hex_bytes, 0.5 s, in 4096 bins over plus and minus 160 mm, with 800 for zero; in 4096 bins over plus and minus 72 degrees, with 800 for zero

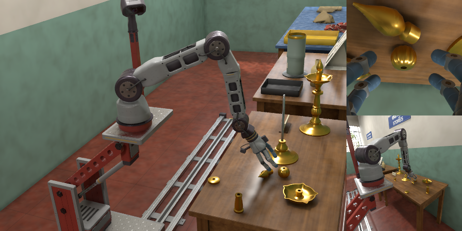R 395 1028 1672, 57 82 -12, 18 1 98, 70, tips 18 -43 147, 18 43 147, -18 43 147, -18 -43 147. Base. Camera 1844, -3 41 91, 100 7 0

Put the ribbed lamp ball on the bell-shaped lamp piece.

7377E8AF97FA802804715800800800800800800800800800800800800800800800
